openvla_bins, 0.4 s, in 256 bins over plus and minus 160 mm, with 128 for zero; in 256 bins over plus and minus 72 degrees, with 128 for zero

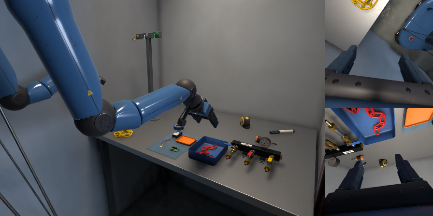R 189 57 810, 49 54 68, -72 -18 67, 70. L -373 -3 990, 6 95 31, -19 32 -93, 94. Base. Camera 457, -3 -96 -29

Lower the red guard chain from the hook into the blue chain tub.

done
